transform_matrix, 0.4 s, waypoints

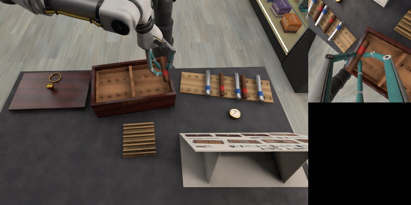R 367 -256 991, 12 25 -96, -42 -86 -28, 23, tips 0 -20 200, 15 9 199, -14 10 199. Base. Camera 774 -543 1541, -45 27 -85, 54 84 -2
matrix: 0.901 -0.417 0.122 0.367 -0.434 -0.864 0.253 -0.256 0.000 -0.281 -0.960 0.991; gripper: 0.023; thumb: 0.000 -0.020 0.200; index: 0.015 0.009 0.199; middle: -0.014 0.010 0.199
base: 0.000 0.000 0.000

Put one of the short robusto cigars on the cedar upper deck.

matrix: 0.911 -0.393 0.127 0.363 -0.413 -0.866 0.282 -0.274 -0.001 -0.309 -0.951 0.989; gripper: 0.009; thumb: 0.000 -0.016 0.199; index: 0.013 0.007 0.198; middle: -0.013 0.007 0.198
